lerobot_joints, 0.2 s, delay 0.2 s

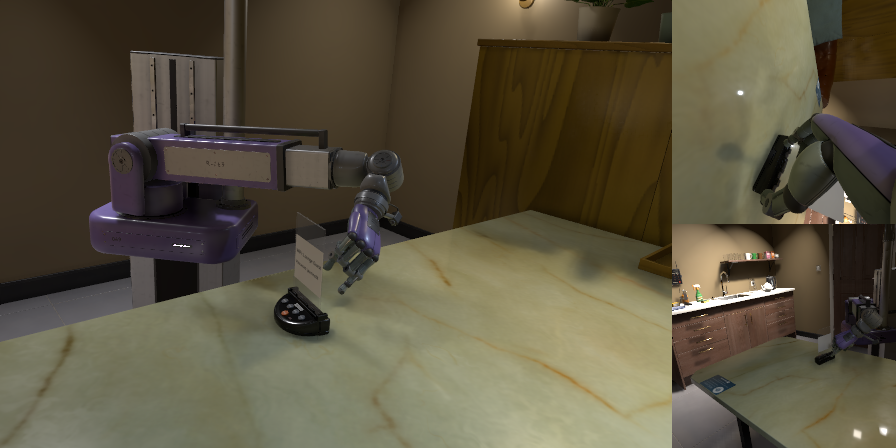R joints -76 94 76 -47 -98 31, 318 467 65, 17 -63 -76, 91 39 -12, 42, tips 15 6 122, 15 89 122, 6 36 86, -9 31 78, -18 32 70. Torso joints 452. Camera 1174 510 443, -95 -6 -31, -8 99 7
{"j1.pos": -75.5, "j2.pos": 94.1, "j3.pos": 76.1, "j4.pos": -47.2, "j5.pos": -97.7, "j6.pos": 31.1, "grip.pos": 45, "thumb_x.pos": 14.8, "thumb_y.pos": 6.1, "thumb_z.pos": 122.1, "index_x.pos": 15.2, "index_y.pos": 88.9, "index_z.pos": 122.3, "middle_x.pos": 5.8, "middle_y.pos": 36.3, "middle_z.pos": 86.5, "ring_x.pos": -8.6, "ring_y.pos": 31.3, "ring_z.pos": 78.3, "little_x.pos": -18.4, "little_y.pos": 32.2, "little_z.pos": 70.1, "t1.pos": 452.4}

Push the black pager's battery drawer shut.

{"j1.pos": -76.7, "j2.pos": 97.9, "j3.pos": 90.1, "j4.pos": -47.7, "j5.pos": -101.2, "j6.pos": 28.9, "grip.pos": 69, "thumb_x.pos": 14.9, "thumb_y.pos": -10.1, "thumb_z.pos": 122.2, "index_x.pos": 15.2, "index_y.pos": 103.1, "index_z.pos": 118.2, "middle_x.pos": 5.8, "middle_y.pos": 36.0, "middle_z.pos": 85.6, "ring_x.pos": -8.7, "ring_y.pos": 31.3, "ring_z.pos": 77.3, "little_x.pos": -18.2, "little_y.pos": 32.8, "little_z.pos": 70.8, "t1.pos": 452.3}
